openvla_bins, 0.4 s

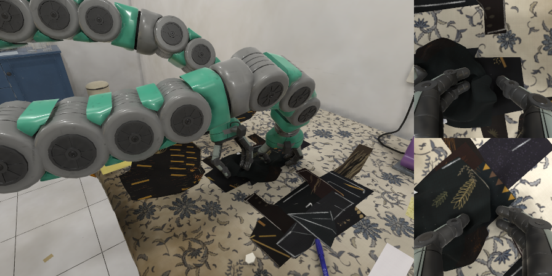R 212 65 680, 10 60 79, 99 -3 -10, 41, tips 0 -30 146, 12 28 147, -12 28 147. L 80 84 639, 26 93 25, -86 34 -37, 40, tips 0 29 146, 12 -28 146, -12 -28 146. Camera 1180, -1 -86 -52

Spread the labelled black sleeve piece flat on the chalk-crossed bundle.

128 128 128 128 128 128 73 128 129 128 128 128 128 128 128 128 121 107 111 128 128 128 82 128 128 128 128 128 128 128 128 128
